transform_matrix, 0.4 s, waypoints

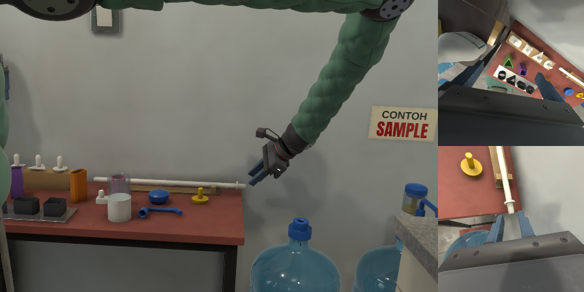R 522 -768 844, 51 44 -74, 86 -28 42, 30. L 739 -14 1058, 0 0 -100, 0 -100 0, 110. Camera -591 -287 1238, 92 -30 -24, -30 -95 5
right matrix: 0.028 0.861 0.507 0.522 0.854 -0.284 0.436 -0.768 0.519 0.421 -0.744 0.844; gripper: 0.030
left matrix: 1.000 0.001 -0.001 0.739 0.001 -1.000 0.002 -0.014 -0.001 -0.002 -1.000 1.058; gripper: 0.110

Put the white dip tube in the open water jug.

right matrix: 0.021 0.864 0.503 0.545 0.853 -0.277 0.441 -0.749 0.521 0.420 -0.743 0.810
left matrix: 1.000 0.001 -0.001 0.740 0.001 -1.000 0.001 -0.014 -0.001 -0.001 -1.000 1.058
